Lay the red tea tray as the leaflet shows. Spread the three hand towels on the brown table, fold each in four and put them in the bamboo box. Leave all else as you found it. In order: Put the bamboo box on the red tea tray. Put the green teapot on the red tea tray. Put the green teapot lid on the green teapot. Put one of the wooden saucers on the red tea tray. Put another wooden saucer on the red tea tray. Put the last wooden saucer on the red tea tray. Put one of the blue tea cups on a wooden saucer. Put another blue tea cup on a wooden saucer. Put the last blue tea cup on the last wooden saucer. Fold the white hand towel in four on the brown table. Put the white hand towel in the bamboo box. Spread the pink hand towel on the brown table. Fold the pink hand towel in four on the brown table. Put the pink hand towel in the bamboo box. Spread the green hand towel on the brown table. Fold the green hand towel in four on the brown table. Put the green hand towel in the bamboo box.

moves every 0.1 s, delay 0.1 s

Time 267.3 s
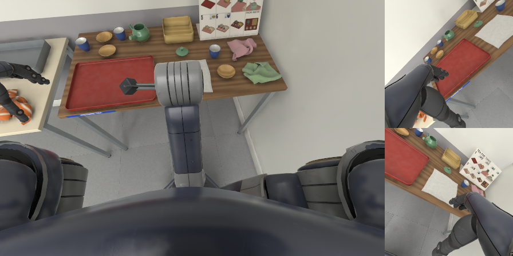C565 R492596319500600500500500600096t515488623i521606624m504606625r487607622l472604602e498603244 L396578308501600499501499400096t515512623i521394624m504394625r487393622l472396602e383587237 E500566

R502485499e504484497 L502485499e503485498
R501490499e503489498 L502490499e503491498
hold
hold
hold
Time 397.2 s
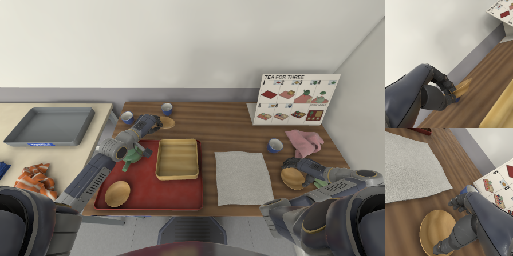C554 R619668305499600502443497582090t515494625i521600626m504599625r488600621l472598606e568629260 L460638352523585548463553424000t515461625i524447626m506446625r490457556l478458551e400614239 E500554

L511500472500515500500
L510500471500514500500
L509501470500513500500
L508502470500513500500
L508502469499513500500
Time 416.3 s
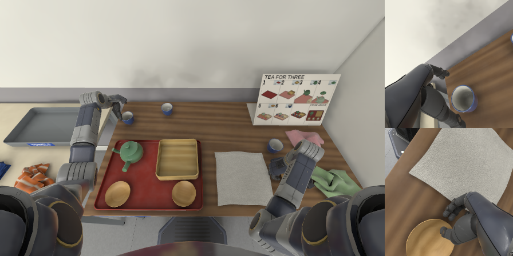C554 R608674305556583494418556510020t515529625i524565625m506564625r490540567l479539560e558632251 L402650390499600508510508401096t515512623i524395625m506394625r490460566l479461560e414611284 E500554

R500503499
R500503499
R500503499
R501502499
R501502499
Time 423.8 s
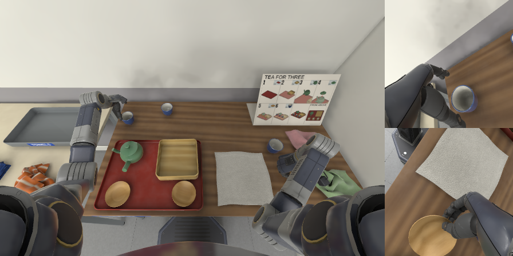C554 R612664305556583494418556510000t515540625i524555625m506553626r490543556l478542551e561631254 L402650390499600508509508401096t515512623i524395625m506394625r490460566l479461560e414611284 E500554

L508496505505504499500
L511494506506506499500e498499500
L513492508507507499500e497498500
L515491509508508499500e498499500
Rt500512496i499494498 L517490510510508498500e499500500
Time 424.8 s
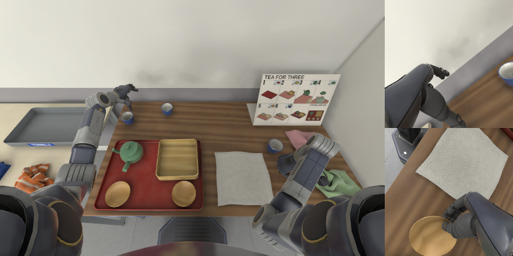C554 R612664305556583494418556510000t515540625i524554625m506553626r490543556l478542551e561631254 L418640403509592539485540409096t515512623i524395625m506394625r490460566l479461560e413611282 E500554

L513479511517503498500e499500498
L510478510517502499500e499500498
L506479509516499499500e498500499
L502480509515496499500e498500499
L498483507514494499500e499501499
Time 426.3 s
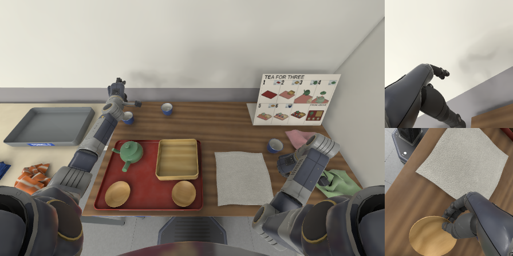C554 R612664305556583494418556510000t515540625i524554625m506553626r490543556l478542551e561631255 L404636408478576562514565425096t515512623i524395625m506394625r490460566l479461560e409611278 E500554

L482509491487496500500e492490505
L487509490486498499500e491489505
L492509491487500498500e490488505
L497507492488502497500e489487505
L498506492489503497500
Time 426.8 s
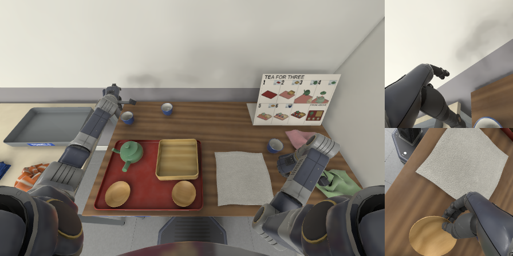C554 R612664305556583494418556510000t515540625i524554625m506553626r490543556l478542551e562631255 L397642403477588541519545413096t515512623i524395625m506394625r490460566l479461560e405607280 E500554

L500505491490504496500
L501505490490504496500
L502504490490505496500
L503503490491505496500
L504502490492505496500
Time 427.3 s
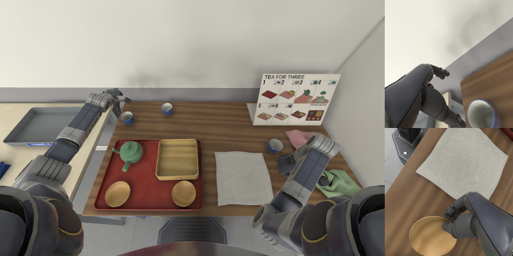C554 R612664305556583494418556510000t515540625i524554625m506553626r490543556l478542551e562631255 L397645398485595526515528405096t515512623i524395625m506394625r490460566l479461560e399600281 E500554

L505501491493505496500e493488502
L504500491494505496500e493487503
L503499491494505496500e494489502
L504499492495505497500e495491502
L504499493496504497500e496492502
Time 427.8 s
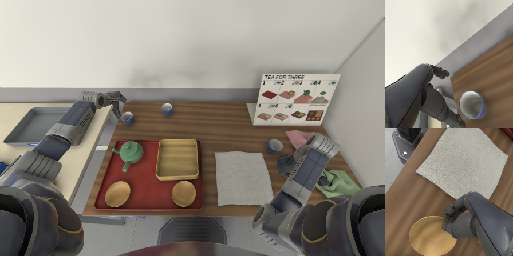C554 R612664305556583494418556510000t515540625i524554625m506553626r490543556l478542551e562631254 L400647393495599513506514401096t515512623i524395625m506394625r490460566l479461560e395594282 E500554

L504498494497503497500e497494502
L503498495497503498500e498495502
L503499495498503498500e498496502
L502499496
L501498498499501499500
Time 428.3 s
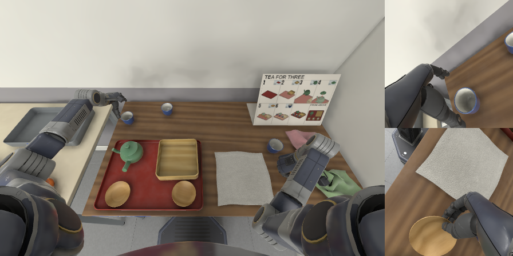C554 R612664305556583494418556510000t515540625i524554625m506553626r490543556l478542551e562631254 L401646390500600508501508400096t515512623i524395625m506394625r490460566l479461560e393591282 E500554

hold
hold
hold
R494498501500501500500
R487496503500502500500
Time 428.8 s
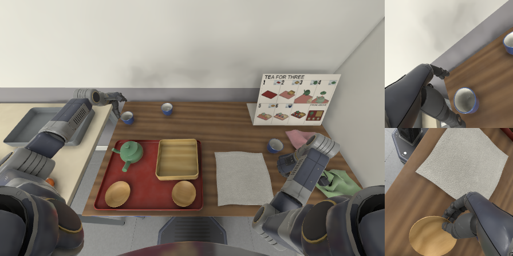C554 R612664305556583493418556510000t515540625i524554625m506553626r490543556l478542551e562631254 L402646390500600507500507400096t515512623i524395625m506394625r490460566l479461560e393590282 E500554

R480493506500503500500
R474491508500504500500
R468490509500505500500t500514496i498494498m500495498
R465489510500505500500
R465488511500506500500
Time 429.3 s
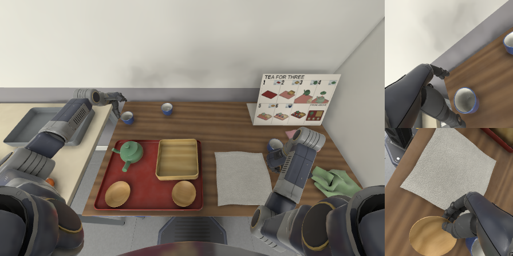C554 R600660308556582490419557515000t515540625i524554625m506553626r490543556l478542551e560631254 L402646390500600508500508400096t515512623i524395625m506394625r490460566l479461560e393590282 E500554

R465488511500506500500
R465488512500505501500
R466488511500505501500
R473491509500505500500e511498505
R480493506500503500500e522497502
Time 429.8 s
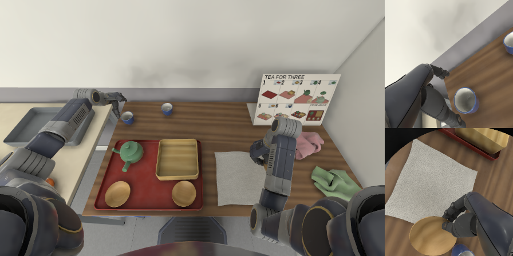C554 R579653315554582484421557524000t515540625i523554625m507553626r490543556l478542551e559631256 L402646390500600507500507400096t515512623i524395625m506394625r490460566l479461560e393590282 E500554

R484494504500503500500e525496502
R483495504500503501500e522496504
R476494505501504501500e518495508
R468493505500505500500e515495512
R463494503500506500500e509495513
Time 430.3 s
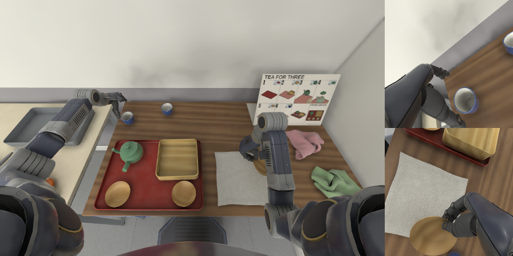C554 R567650318553582480423557529000t515540625i523554625m507553626r490543556l478542551e570629258 L402646390500600508500508400096t515512623i524395625m506394625r490460566l479461560e393590282 E500554

R462495500500506501500e503496513
R462496498500506501500e501497513
R462497497500506500500e498497513 L501499498
R462497497501506500500e494497514
R462497497500506501500
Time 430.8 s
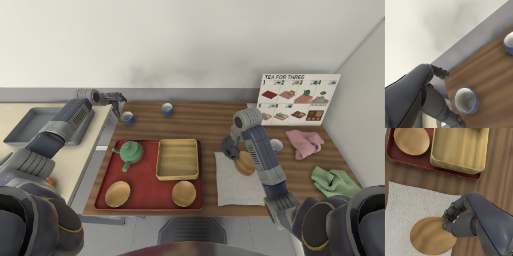C554 R546648318551582474427557537000t515540625i523554625m507553626r490543556l478542551e572627265 L402646390500600508500508400096t515512623i524395625m506394625r490460566l479461560e393591282 E500554

R462497496500506501500
R462497497500506500500
R462497497500506500500
R462497497500507500500
R462497497501507501500
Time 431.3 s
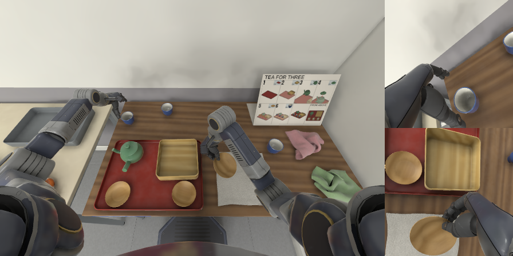C554 R525646316548582468432557545000t515540625i523554625m507553626r490543556l478542551e567625273 L402646390500600507500507400096t515512623i524395625m506394625r490460566l479461560e393591282 E500554

R462497496501506501500
R462497496500506501500
R463497497500506500500
R463497497500506500500
R463497496500506501500
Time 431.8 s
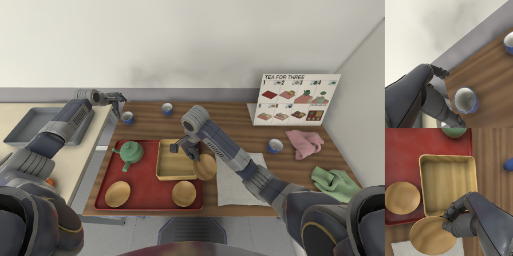C554 R503645315544582463437557553000t515540625i523554625m507553626r490543556l478542551e557622283 L402646390500600508500508400096t515512623i524395625m506394625r490460566l479461560e393591282 E500554

R463498493500505501500
R464500491501505500500
R464501488501504500500
R465501486500504501500
R465502485500504501500e479491506
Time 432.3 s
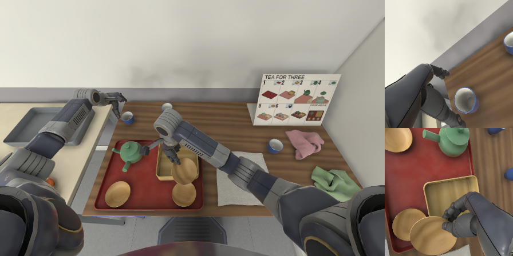C554 R485645311541582460442557558000t515540625i523554625m507553626r490543556l478542551e545617289 L402646390500600508500508400096t515512623i524395625m506394625r490460566l479461560e393591282 E500554

R465503485500503501500
R465502485500503500500t501514495i499495498
R465502484500503500500
R465502484501503501500
R466503484501504501500
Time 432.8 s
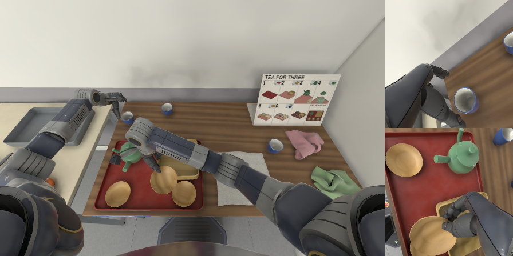C554 R463647302538582457446557562000t515540625i523554625m507553626r490543556l478542551e532613290 L402647390500600507500507400096t515512623i524395625m506394625r490460566l479461560e393591282 E500554

R469505485500504501500
R472509487500503501500
R479517491
R488524494500501500500
R495527496
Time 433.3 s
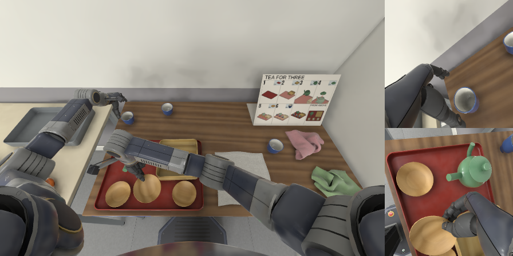C554 R448652296535582456449557565000t515540625i523554625m507553626r490543556l478542551e520608288 L402647390500600508500508400096t515512623i524395625m506394625r490460566l479461560e393591282 E500554

R500525498
R502520499
R502514499
R501507499
hold
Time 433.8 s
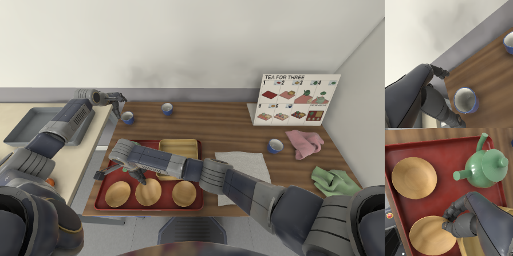C554 R447664295535582455449557565000t515540625i523554625m507553626r490543556l478542551e519610285 L402646390500600508500508400096t515512623i524395625m506394625r490460566l479461560e393591282 E500554

hold
hold
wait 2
R502499499
hold
hold
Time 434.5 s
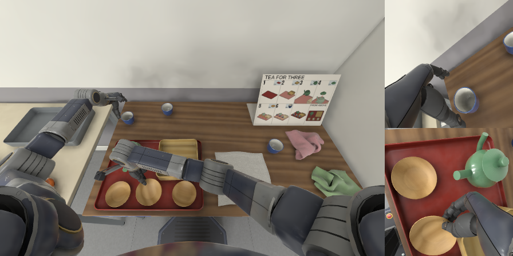C554 R447664296535582455449557565000t515540625i523554625m507553626r490543556l478542551e520610285 L402647390500600508500508400096t515512623i524395625m506394625r490460566l479461560e393591282 E500554

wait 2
R501501499
R501503499
R501504499
R501505499
R501505499
